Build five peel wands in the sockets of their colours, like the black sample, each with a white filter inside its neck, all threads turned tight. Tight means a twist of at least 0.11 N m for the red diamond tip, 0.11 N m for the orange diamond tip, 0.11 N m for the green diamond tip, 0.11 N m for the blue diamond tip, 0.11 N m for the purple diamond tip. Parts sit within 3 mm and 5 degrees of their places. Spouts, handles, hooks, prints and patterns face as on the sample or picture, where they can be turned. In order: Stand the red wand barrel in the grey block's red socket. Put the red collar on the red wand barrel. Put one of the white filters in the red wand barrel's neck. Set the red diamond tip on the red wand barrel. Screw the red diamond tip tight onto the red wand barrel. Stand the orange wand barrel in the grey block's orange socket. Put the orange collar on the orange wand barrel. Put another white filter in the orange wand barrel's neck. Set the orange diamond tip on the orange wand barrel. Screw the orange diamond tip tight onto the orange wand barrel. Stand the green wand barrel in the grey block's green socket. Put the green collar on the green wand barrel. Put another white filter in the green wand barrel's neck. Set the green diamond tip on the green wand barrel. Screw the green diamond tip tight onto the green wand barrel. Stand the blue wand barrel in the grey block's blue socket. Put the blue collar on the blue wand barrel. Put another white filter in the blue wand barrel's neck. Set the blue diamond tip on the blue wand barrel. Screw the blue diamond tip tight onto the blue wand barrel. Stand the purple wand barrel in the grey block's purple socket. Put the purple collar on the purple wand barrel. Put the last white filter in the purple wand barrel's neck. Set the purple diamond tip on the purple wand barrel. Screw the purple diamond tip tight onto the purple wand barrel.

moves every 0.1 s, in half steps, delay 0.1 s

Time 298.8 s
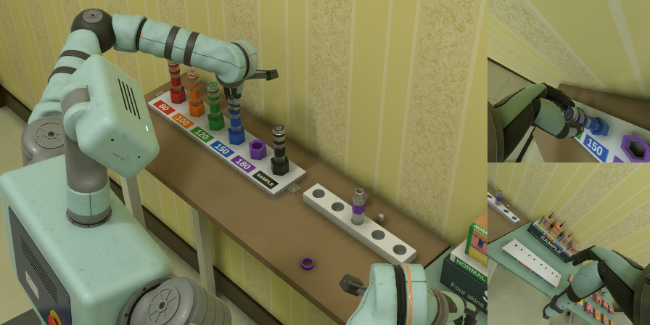C543 R552728407500600500583500556081t513490603i518589604m503590605e490726352 L483779605500600501525501403027t513481605i520441606m505441605e416722593

L496496499500516500500i500506499m500503500
L497496500500532500500t500495499i500503499m500500499
L497498500500550500500t501490497i500504499m500503498
L497498500500570500500t501487497i499505499m500504498
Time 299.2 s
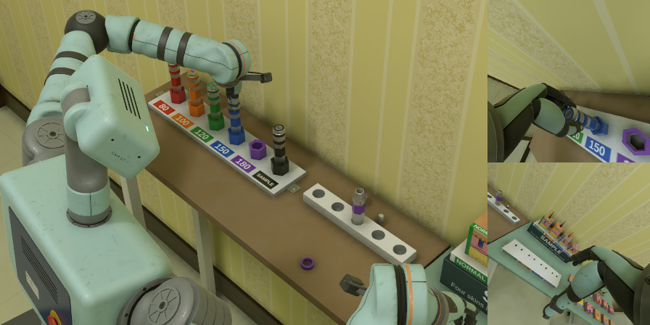C543 R552728407500600500583500556081t513490603i518589604m503590605e490726352 L483779605500600500506500400022t513479605i520445606m505444605e412723594

L497498500498586499500e426508502
L496498499498594499500i499507498m500505498
L496498499500598500500
L497498500500598500500
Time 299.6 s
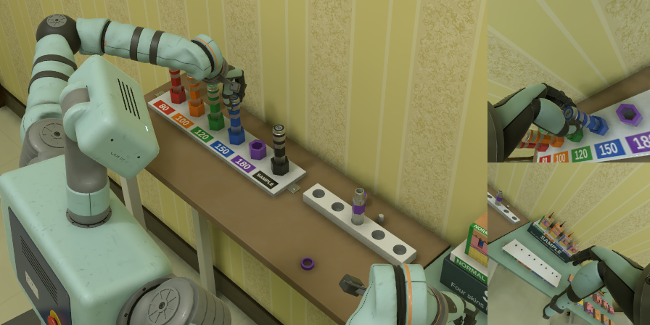C543 R552728407500600500583500556081t513490603i518589604m503590605e490726352 L483779605499600500445499417020t513478604i520445606m505444605e397725595

L497498500498596499500
L497496500500596497500
L499496502500596497500
L499498502498596499500
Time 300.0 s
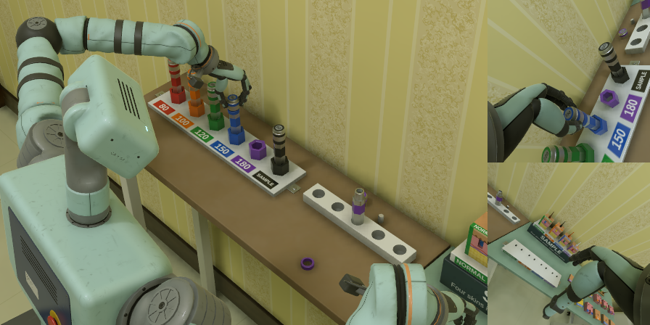C543 R552728407500600500583500556081t513490603i518589604m503590605e491726352 L482779605499600501403499475020t513478605i520445605m506445605e387725593

L499498502498596499500
L498496499498598499500
L498496499498598499500
L498498499498596499500e578528509
